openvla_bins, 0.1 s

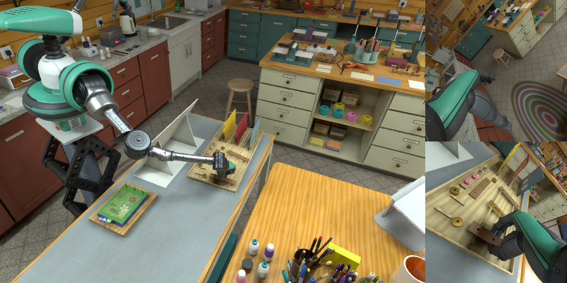R 49 175 1324, -1 80 60, 37 -56 74, 22, tips 15 28 124, 24 64 126, 6 64 126, -10 41 57, -22 41 52. L -501 -695 1529, -2 79 61, -65 46 -61, 96, tips 15 12 123, 21 -106 124, 4 -106 125, -13 -107 122, -28 -104 102. Base. Camera 977, 1 -79 -61

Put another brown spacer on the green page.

128 120 122 128 128 128 19 129 127 128 128 128 128 128 128 128 128 128 128 128 128 128 128 128 128 128 128 128 255 128 128 128 128 128 128 128 128 128 128 128 128 128 128 128 128 128 128
